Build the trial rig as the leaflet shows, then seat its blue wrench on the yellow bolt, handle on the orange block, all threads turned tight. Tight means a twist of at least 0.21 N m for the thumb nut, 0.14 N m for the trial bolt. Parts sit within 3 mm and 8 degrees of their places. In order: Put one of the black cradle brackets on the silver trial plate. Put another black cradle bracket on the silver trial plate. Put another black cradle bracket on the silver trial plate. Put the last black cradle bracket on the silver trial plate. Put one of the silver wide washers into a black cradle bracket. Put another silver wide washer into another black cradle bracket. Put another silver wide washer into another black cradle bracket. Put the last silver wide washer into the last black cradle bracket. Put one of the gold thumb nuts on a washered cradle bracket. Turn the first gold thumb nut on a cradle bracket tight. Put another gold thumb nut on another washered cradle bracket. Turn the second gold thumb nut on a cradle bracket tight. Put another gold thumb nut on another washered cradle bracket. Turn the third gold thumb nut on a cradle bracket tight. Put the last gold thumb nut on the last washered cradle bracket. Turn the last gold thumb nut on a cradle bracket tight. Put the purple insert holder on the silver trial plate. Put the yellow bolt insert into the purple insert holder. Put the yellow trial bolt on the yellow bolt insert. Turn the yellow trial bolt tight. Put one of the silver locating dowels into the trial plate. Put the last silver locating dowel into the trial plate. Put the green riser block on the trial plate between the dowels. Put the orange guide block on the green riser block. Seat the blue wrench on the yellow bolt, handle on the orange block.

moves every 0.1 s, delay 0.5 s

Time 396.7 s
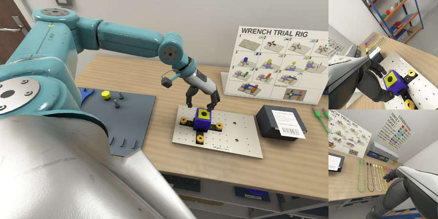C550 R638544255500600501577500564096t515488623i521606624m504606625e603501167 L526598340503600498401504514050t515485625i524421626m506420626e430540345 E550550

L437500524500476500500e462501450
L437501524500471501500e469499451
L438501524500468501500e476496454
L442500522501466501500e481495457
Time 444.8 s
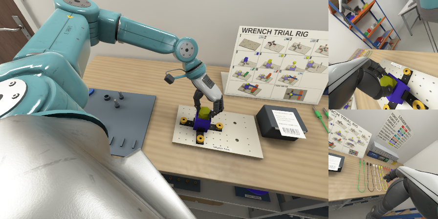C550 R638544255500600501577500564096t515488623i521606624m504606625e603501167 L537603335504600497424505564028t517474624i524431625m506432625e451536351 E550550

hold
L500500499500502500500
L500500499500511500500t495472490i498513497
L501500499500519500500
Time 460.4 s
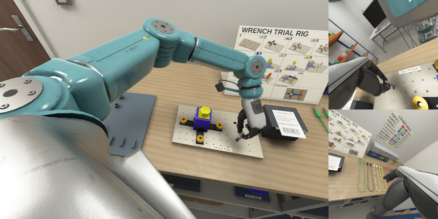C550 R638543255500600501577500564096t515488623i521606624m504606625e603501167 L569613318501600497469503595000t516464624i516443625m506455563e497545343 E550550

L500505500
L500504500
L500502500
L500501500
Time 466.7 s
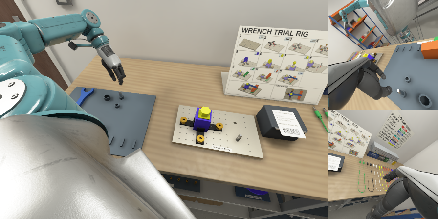C550 R638544255500600501577500564096t515488623i521606624m504606625e603501167 L450604376504600496423505564014t515474624i515432625m507456575e411542332 E550550

L500509500501499500500
L500518500
L500521500
L500518500
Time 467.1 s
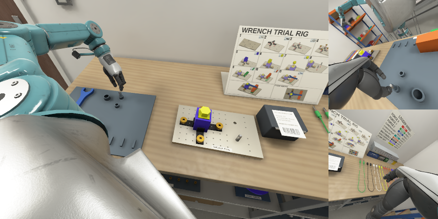C550 R638544255500600501577500564096t515488623i521606624m504606625e603501167 L450609376503600497423505564014t515474624i515432625m507456575e412542333 E550550

L501510500
L500503500
hold
hold
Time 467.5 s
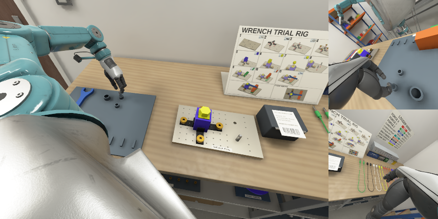C550 R638544255500600501577500564096t515488623i521606624m504606625e603501167 L450615376503600497423504563014t515474624i515432625m507456575e413542334 E550550

hold
Lt500497500i500504500
hold
Lt500497501i500504500
Lt500497501i500504500
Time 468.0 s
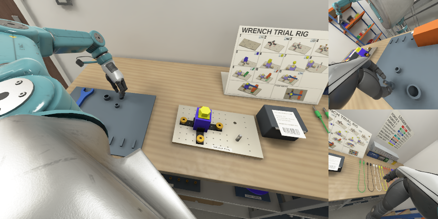C550 R638544255500600501577500564096t515488623i521606624m504606625e603501167 L450618376503600498423504563014t515473624i515432625m507456575e414542335 E550550

Lt500497500i500504500
Lt500495500i500504500
Lt499495500i500505500
Lt500496500i501505500
Lt500495500i501505500
Lt501496499i501504499m500500499
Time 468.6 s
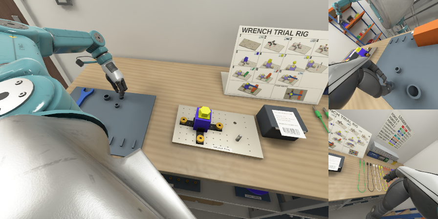C550 R638544255500600501577500564096t515488623i521606624m504606625e603501167 L450618376503600498423504563008t515470625i516438625m507456575e414542335 E550550

Lt501490496i501509496m500500497
Lt501485494i502514494
Lt501484494i502515494m500500497
Lm500500497
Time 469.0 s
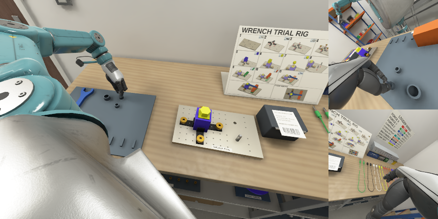C550 R638544255500600501577500564096t515488623i521606624m504606625e603501167 L450618376503600498423504563002t515466625i516442626m507456575e414542335 E550550

Lm500500497
Lm500500497
Lm500500497
L500495500
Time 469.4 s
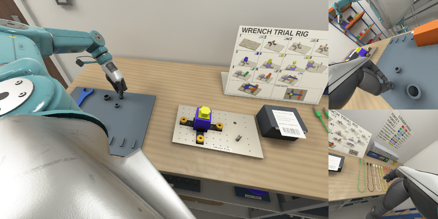C550 R638544255500600501577500564096t515488623i521606624m504606625e603501167 L450618376503600498423504563000t515464624i516443625m507456572e414542335 E550550

L500486500t502485495m500500497
L500472500
L500459500m500500497
L504449498
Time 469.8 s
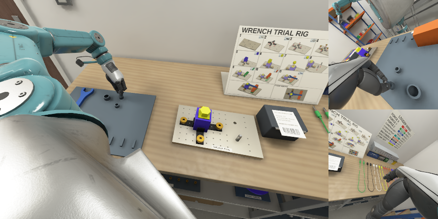C550 R638544255500600501577500564096t515488623i521606624m504606625e603501167 L450618376503600498423504563000t515464624i516443625m507456568e414542335 E550550

L512444496
L527453492m500499498
L547473486
L560490482
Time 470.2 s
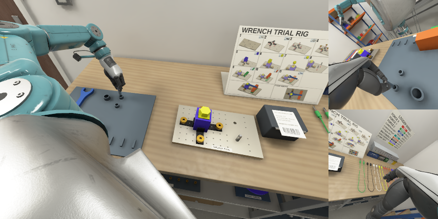C550 R638544255500600501577500564096t515488623i521606624m504606625e603501167 L450607376503600498423504563000t515464624i516443625m507456565e410541332 E550550

L565497480500501500500
L566499480
L566500480
L566501479
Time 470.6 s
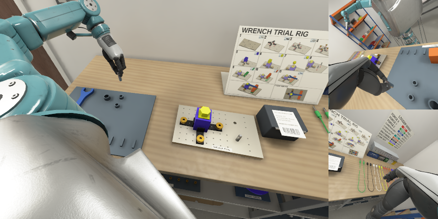C550 R638543255500600501577500564096t515488623i521606624m504606625e603501167 L462588373503600498423504563000t515464624i516443625m507455563e409540331 E550550

L566501479499501499500e535493522
L566501480e540491522
L566501480e544491520
L566501480e549492518
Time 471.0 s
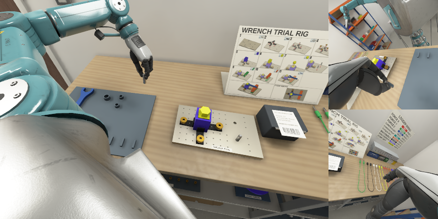C550 R638544255500600501577500564096t515488623i521606624m504606625e603501167 L489587364502600499423503564000t515464624i516443625m507455562e418538338 E550550

L566501480e553493515
L566501480500500499500e556493511
L566501480500501499500
L566501480
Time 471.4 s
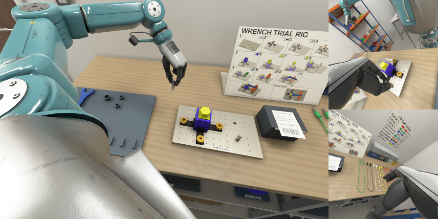C550 R638544255500600500577500564096t515488623i521606624m504606625e603501168 L517587356502600498424503565000t515464624i516443625m507455562e435536347 E550550

L567502480
L562511481e558502492
L551528484
L534543490
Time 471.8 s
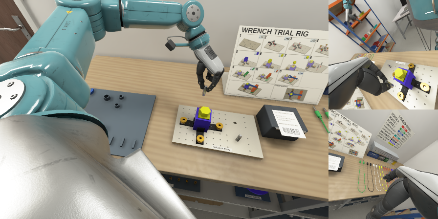C550 R638544255500600501577500564096t515488623i521606624m504606625e603501167 L544587347502600498424503565000t515464624i516443625m507455562e458532352 E550550

L516553496
L504549500
L500537501e506517497
L500521500
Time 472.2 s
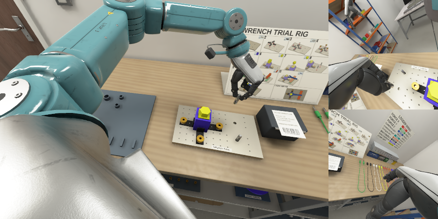C550 R638544255500600501577500564096t515488623i521606624m504606625e603501168 L569592339502600497425504566000t515464624i516443625m507455562e483535349 E550550

L500509500
hold
hold
hold
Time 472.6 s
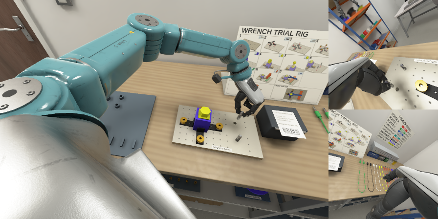C550 R638544255500600501577500564096t515488623i521606624m504606625e603501167 L574611338503600497425504566000t515464624i516443625m507455562e489545347 E550550

hold
hold
hold
L500502500
L499505501499501499500
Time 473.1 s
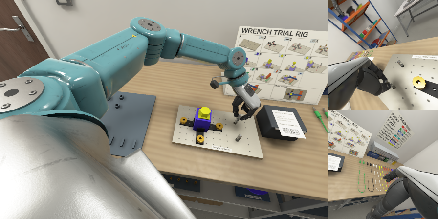C550 R638544255500600501577500564096t515488623i521606624m504606625e603501167 L574614338503600498425504566000t515464624i516443625m507455562e489546347 E550550

L499506501
L500505501500500499500
L500505500
L500505500
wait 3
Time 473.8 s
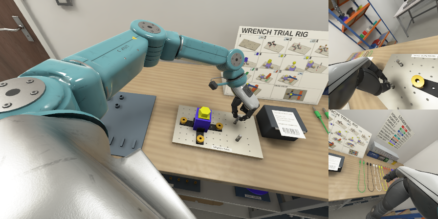C550 R638544255500600501577500564096t515488623i521606624m504606625e603501167 L573616338504600497425505566000t515464624i516443625m507455562e489548347 E550550

L500501500
L500503500
L500505500
L500504500
